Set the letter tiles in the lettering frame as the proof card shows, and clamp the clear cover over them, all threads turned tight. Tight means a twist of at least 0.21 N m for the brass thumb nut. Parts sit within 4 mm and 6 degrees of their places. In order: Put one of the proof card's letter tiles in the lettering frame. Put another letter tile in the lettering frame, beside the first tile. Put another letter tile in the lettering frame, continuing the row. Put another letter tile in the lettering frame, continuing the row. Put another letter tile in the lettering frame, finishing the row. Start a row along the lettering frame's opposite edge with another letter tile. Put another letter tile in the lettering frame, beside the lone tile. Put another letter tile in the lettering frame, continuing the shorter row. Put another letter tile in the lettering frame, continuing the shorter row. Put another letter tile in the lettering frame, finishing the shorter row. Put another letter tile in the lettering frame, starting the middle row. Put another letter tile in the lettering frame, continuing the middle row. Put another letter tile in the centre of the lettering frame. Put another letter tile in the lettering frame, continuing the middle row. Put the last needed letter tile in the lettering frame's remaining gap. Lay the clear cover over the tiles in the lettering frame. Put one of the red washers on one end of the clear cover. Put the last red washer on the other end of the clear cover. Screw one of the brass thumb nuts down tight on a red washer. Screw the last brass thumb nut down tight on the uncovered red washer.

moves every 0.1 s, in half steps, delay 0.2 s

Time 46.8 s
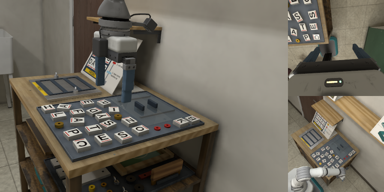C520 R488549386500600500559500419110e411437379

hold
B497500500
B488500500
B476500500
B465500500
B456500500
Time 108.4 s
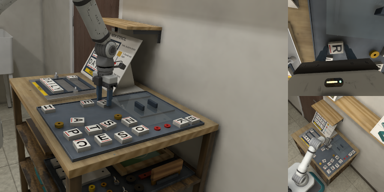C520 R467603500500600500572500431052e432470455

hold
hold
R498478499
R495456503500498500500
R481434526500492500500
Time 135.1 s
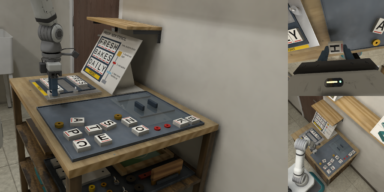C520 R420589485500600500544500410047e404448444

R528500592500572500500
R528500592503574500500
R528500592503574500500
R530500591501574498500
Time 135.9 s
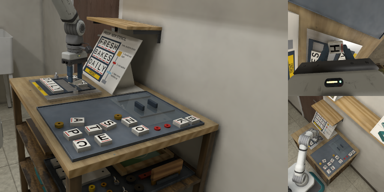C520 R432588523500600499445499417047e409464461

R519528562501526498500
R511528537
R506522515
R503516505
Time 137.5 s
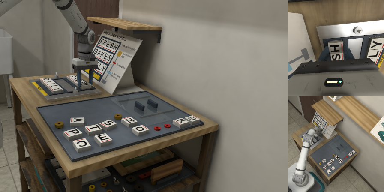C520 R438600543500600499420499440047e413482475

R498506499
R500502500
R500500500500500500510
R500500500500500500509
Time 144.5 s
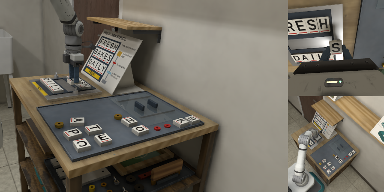C520 R427590527500600499561499421039e407465464

R497518507
R500512503
hold
hold
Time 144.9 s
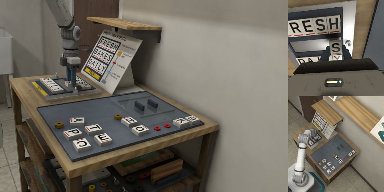C520 R424595532500600500560500420039e406471469

hold
hold
R501506498
R501514498
R501520498
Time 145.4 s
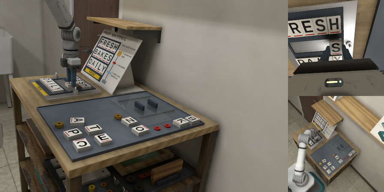C520 R424596532500600500560500420039e406471469

R500520500
R500514500
R500510500
R501506498
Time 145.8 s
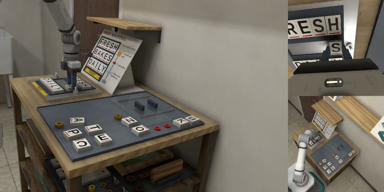C520 R424600532500600500560500420039e406473471

R503504497
hold
R501500498500500500510
R500500500500500500509
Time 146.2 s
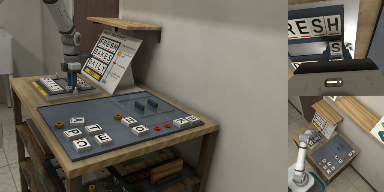C520 R424601532500600500560500420039e407474471

hold
hold
hold
hold
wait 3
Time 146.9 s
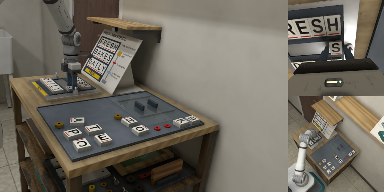C520 R424601532500600500560500420048e407474471

hold
R500478497
R503454490500500500508
R517438463
R534440430
R548456402
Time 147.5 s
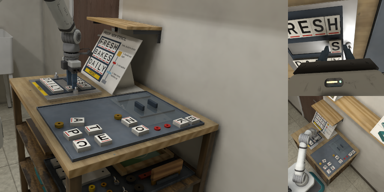C520 R425597531500600500560500420050e406471469

R555474387
R557492381499502502500
R558498380
R559500378498502499500
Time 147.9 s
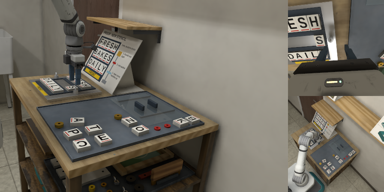C520 R433588513500600500560500420056e410459456

R559500378498502499500
R558500380498502499500
R558500380498502499500
R558500380498502499500
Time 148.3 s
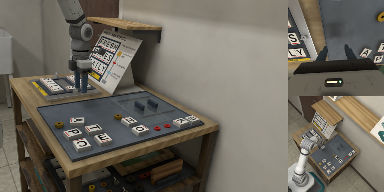C520 R446587489500600500559501419056e417452443

R558500380
R559500378500502500500
R559500378
R559502378498502499500
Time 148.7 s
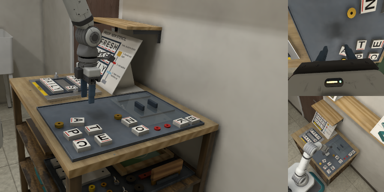C520 R458587464500600500558500418056e424449431

R557506381
R554514392498502499500
R547524407
R533530437
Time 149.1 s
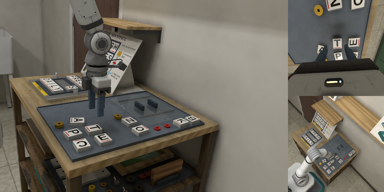C520 R470588440500600501557501418056e431448418

R519530464
R510524485
R505518494
hold
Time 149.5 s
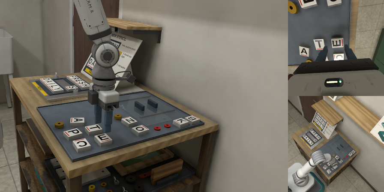C520 R477593426500600501556501417056e439451412

R500504500
hold
hold
hold
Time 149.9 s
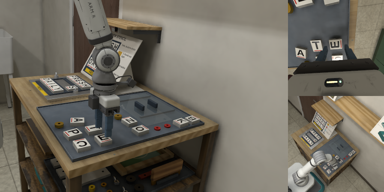C520 R478596425500600500556500417056e441452412

R500512500
R500526503
R500532503
R502528501
R500520500
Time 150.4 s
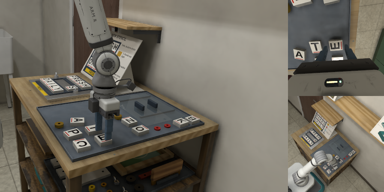C520 R478599425500600500556500417056e443454413

R500512500
hold
hold
R498500499500500500483
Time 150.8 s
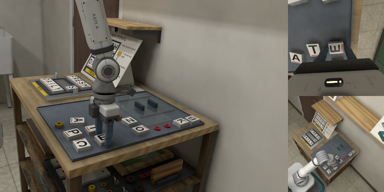C520 R478603425500600500556500417056e446457414

hold
hold
hold
hold
hold
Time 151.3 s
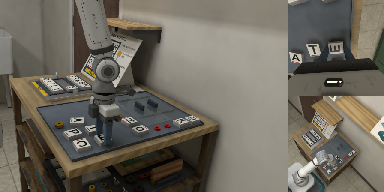C520 R478603425500600500556500417048e446457414

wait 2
R500476500
R498454506
R483434530500504500500
R468430562500510500500
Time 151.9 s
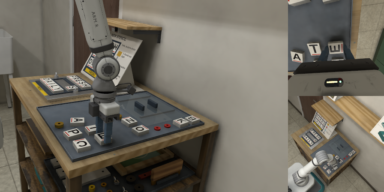C520 R478600425500600500556500417047e445456414

R456446590500520500500
R446468608500530500500
R442488617502542501500
R440496619502550501500
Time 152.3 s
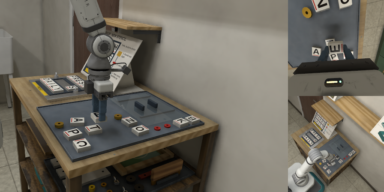C520 R471588439501600500548500412047e432448417

R440500619502554501500
R440500619502556501500
R439502620502556501500
R440502619502554501500
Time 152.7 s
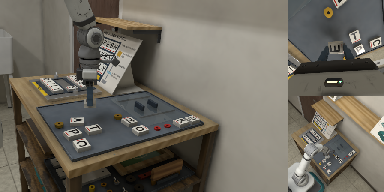C520 R458587463500600499514499401047e424448429

R440502619502554501500
R440500619502556501500
R439500620503556500500
R439502620503554500500
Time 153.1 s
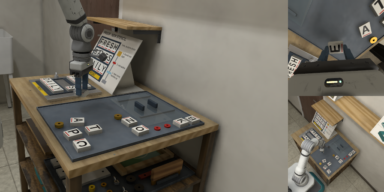C520 R446587487500600499476499403047e417451441

R440502619502554501500
R440502619502554501500
R440504619502550501500
R442508617502542501500
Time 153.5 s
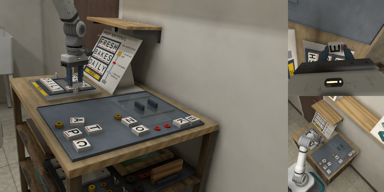C520 R433587511500600500441500419047e410457453

R449516605502530501500
R457526589500518500500
R470530560500508500500
R482530535
